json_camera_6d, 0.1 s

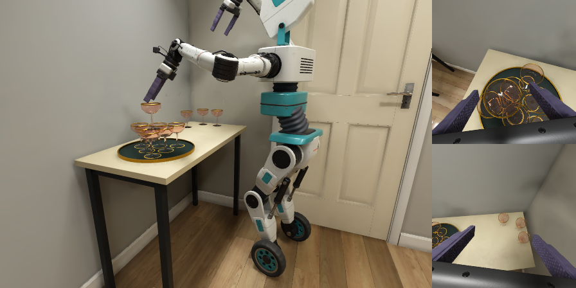R 23 -681 1394, -49 68 54, 60 -19 78, 128. L -302 -211 1060, -56 80 20, -6 -28 96, 112. Base. Camera 1114, 0 -96 -28
{"right": {"position": [0.023, -0.681, 1.394], "rotation": [-0.632, -0.707, 0.318, 0.600, -0.186, 0.778], "gripper": 0.128}, "left": {"position": [-0.302, -0.211, 1.060], "rotation": [-0.826, -0.526, -0.202, -0.059, -0.276, 0.959], "gripper": 0.112}, "base": [0.000, 0.000, 0.000]}

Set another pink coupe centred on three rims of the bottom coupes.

{"right": {"position": [0.023, -0.681, 1.394], "rotation": [-0.632, -0.707, 0.318, 0.599, -0.186, 0.778], "gripper": 0.128}, "left": {"position": [-0.288, -0.247, 1.084], "rotation": [-0.828, -0.534, -0.174, -0.024, -0.276, 0.961], "gripper": 0.112}, "base": [0.000, 0.000, 0.000]}
